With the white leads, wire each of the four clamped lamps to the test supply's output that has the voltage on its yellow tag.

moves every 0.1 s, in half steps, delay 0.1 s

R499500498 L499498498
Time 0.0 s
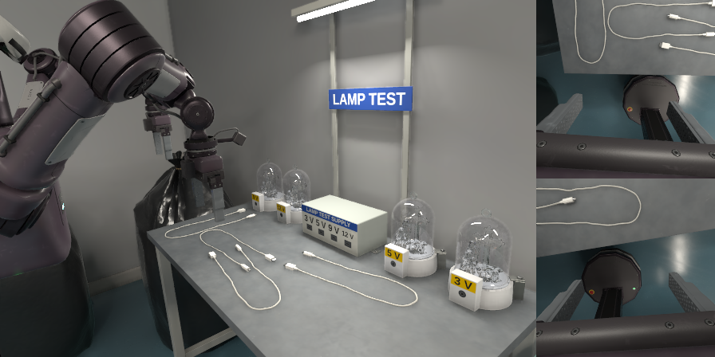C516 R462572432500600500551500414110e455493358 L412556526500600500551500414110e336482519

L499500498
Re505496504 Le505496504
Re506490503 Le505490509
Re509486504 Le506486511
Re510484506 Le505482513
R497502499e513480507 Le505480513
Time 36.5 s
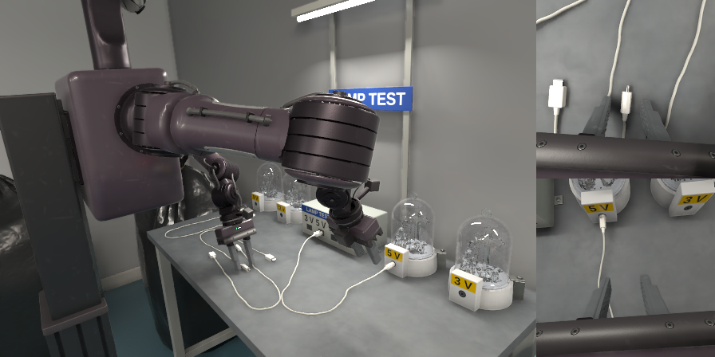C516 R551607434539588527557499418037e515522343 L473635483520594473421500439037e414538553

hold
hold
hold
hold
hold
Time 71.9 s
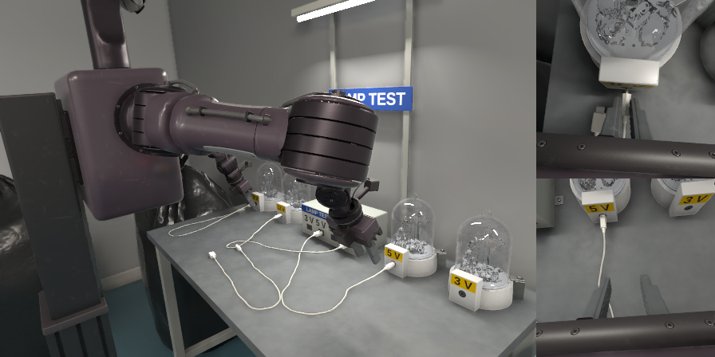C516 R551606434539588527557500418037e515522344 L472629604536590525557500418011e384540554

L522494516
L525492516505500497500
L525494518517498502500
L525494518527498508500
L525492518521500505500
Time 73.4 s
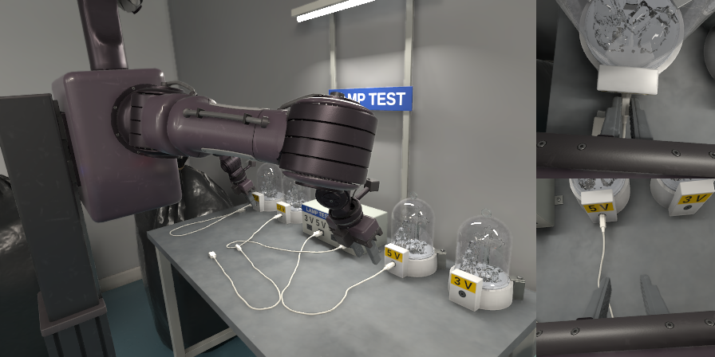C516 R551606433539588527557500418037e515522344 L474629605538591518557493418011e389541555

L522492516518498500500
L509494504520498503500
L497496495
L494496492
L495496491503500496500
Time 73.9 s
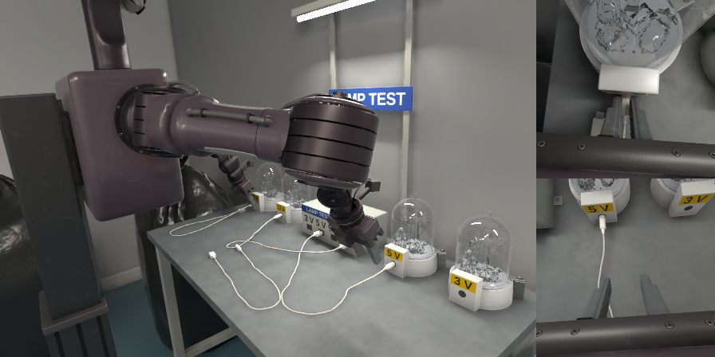C516 R552607434539588527557500418037e515522344 L474629605537590526557500418011e385540555

hold
L496496493
L496496493500502500512
hold
L494496492
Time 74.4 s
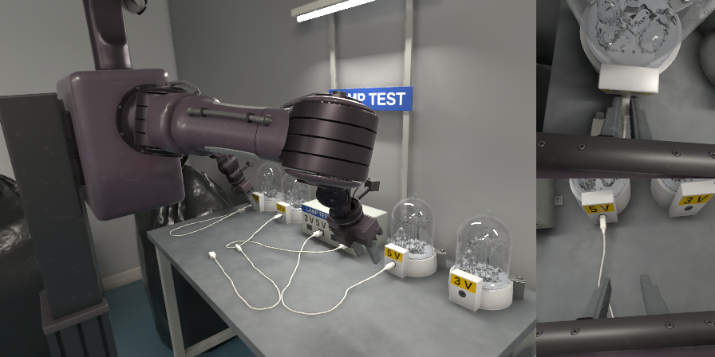C516 R551607434539588527557499418037e515522343 L474629605537589526557500418013e384540554

hold
L495496496500500500515
L491484491
L480466488
L465452485500506500500
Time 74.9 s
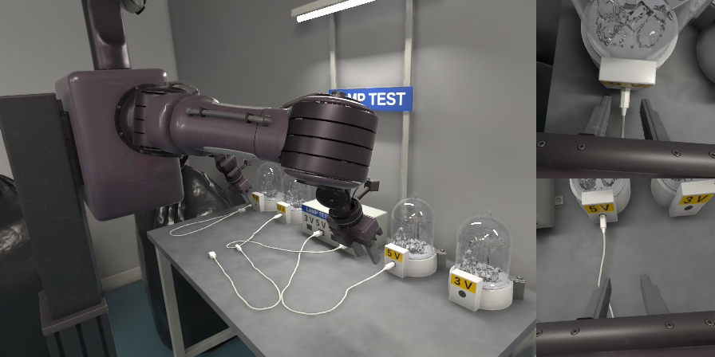C516 R551607434539588527557500418037e515522343 L471625603537589526557500418038e380538554

L455450483500512500500
L449476498500516500500
L453506514499518498500
L466520518500514500500
L482520514500508500500
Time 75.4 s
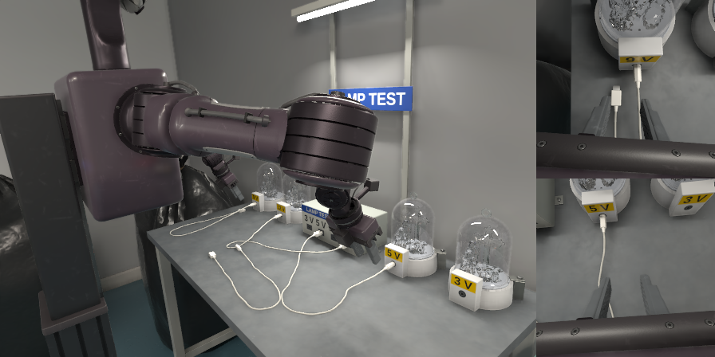C516 R551607434539588527557500418037e515522343 L459621603541589521545500411038e370532553

L492510506500504500500
L496502500
hold
L498498496500500500500
L499502498
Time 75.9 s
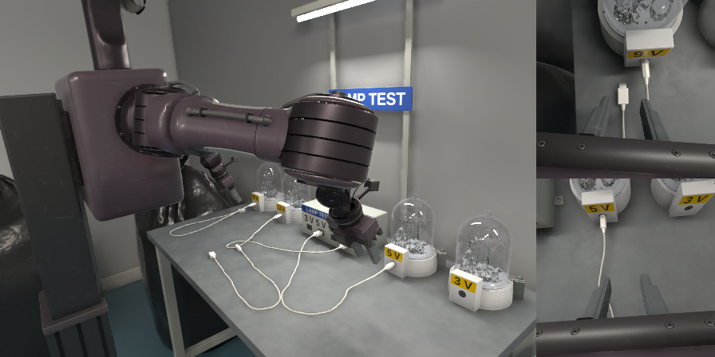C516 R551607434539588527557500418037e515522343 L458623604541589520543500410038e370533553

L504514503500496500500e518508504
L510530506500490500500e524514503
L511536508500488500500e529520503
L507538505500490500500
L504530503500494500500
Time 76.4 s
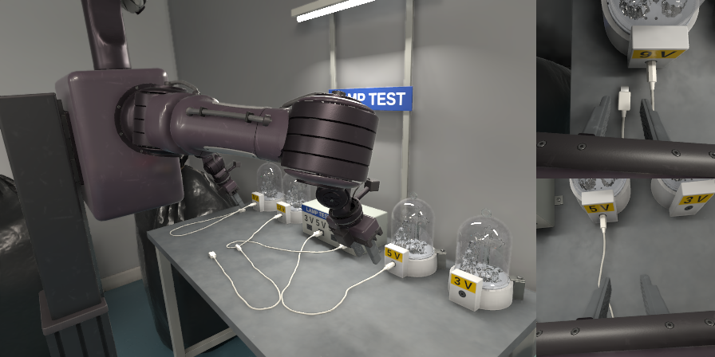C516 R551607434539588527557500418037e515522343 L460631606539589523550500413038e375537554

L502522499
L500514500502498499500
L499510498
L497504499500500500500
hold
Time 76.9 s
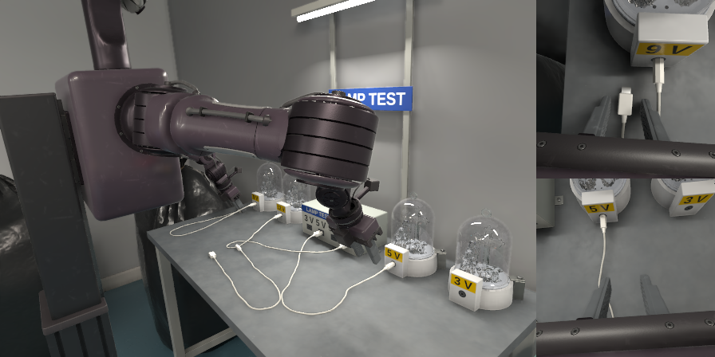C516 R551607434539588527557500418037e515522343 L460636607539589523551500414038e377539554

hold
L499496498500500500462
hold
L499498498
hold
hold
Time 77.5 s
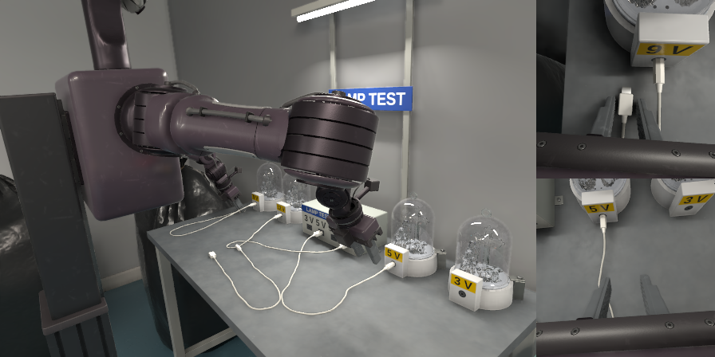C516 R551607434539588527557500418037e515522343 L461635607539589523551500414017e377539554

hold
hold
hold
L501478484
L504456469
L511438451
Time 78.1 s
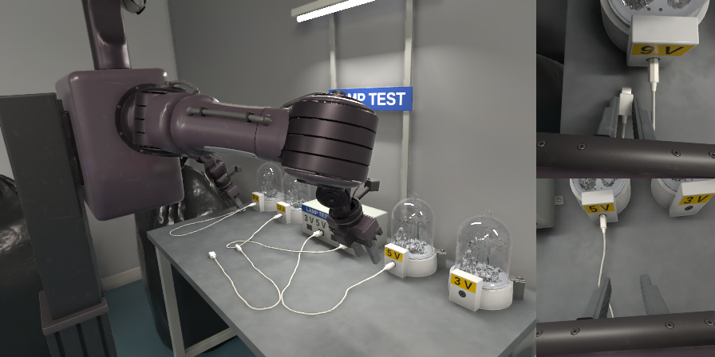C516 R551607434539588527557500418037e515522343 L461631604539589523551500414016e374537554

L518432436500498500500
L530442423
L540458418
L548476416
L554490413500498500500
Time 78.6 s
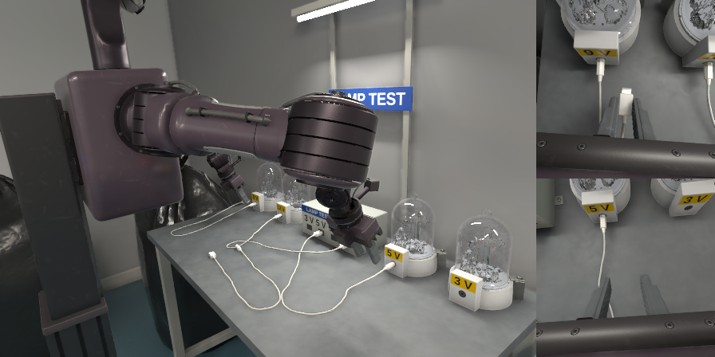C516 R551607434539588527557500418037e515522343 L470618583539589524552500415016e372534554

L553496411e541520505
L553498411e548524504
L554500413e556528502
L554500413500498500500e561530500
L554498413e568532496
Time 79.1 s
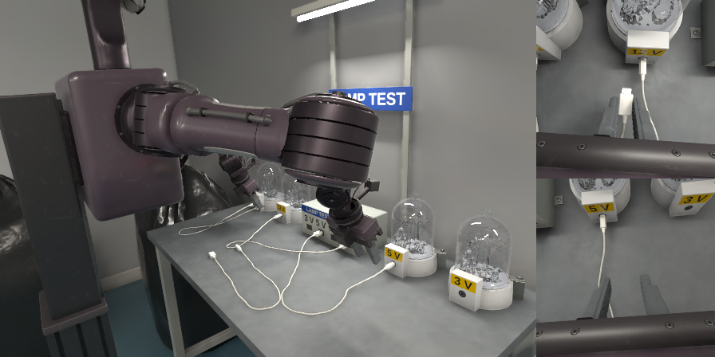C516 R551607434539588527557500418037e515522343 L486618559538589524554500416016e386541554

L554500413500498500500e572534491
L554500413e577532487
L552498414e580530480
L552498414500498500500e583528477
L552500414
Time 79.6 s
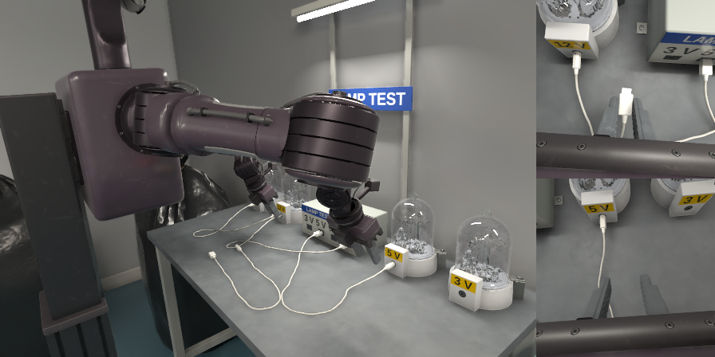C516 R551607434539588527557500418037e515522343 L501618534538589525555500417016e406549550

L554500413
L553498416500498500500
L553498416
L553500416e580510446
L558508422e578504443
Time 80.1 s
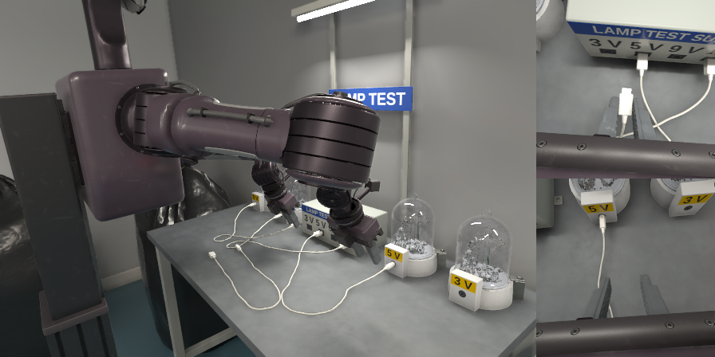C516 R551607434539588527557500418037e515522343 L516618510537589525556500417016e429555537

L565516434499498498500e570502440
L566530463e553498451
L562540492
L545536512
L525524518
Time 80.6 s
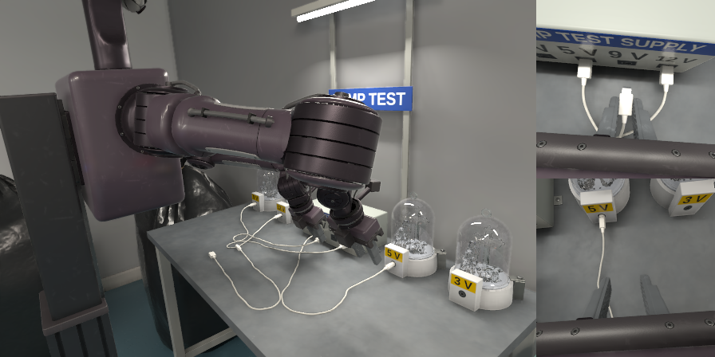C516 R551607434539588527557500418037e515522343 L534627502537589526557500418016e443554525

L509512513
L500502504502500499500
hold
hold
hold
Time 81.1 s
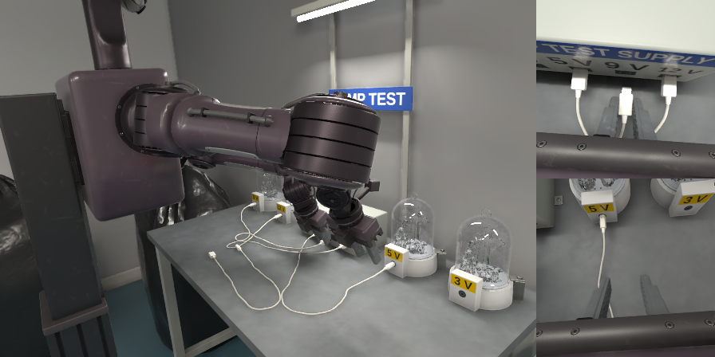C516 R551607434539588527557500418037e515522343 L535629503537589526557500418016e443554524

hold
L496498502
L495498503
hold
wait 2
L504498507
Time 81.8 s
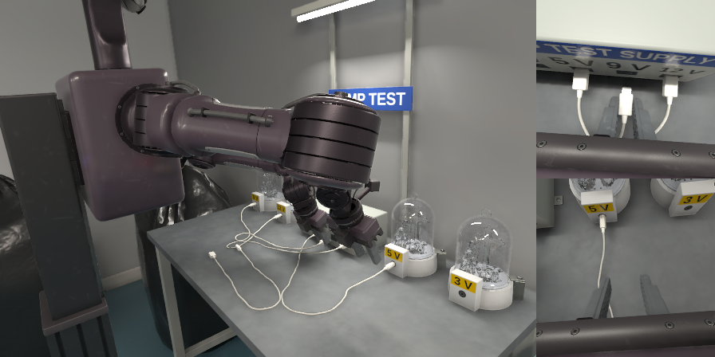C516 R551607434539588527557500418037e515522343 L535629504537589526557500418016e443554525

L511498512
L511498512
L509498509
L508498507
L506498508
